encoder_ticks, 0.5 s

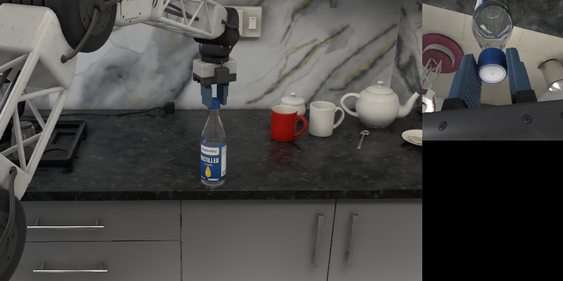R joints 24 25 15 69 0 71 132, 939 -403 235, 0 0 -100, 42 -91 0, 30. Camera -432 -342 723, 92 -4 -40, -3 -100 1
2317,2329,2224,2829,2049,2856,3545,30

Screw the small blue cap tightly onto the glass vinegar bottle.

2317,2327,2225,2831,2049,2854,3551,54
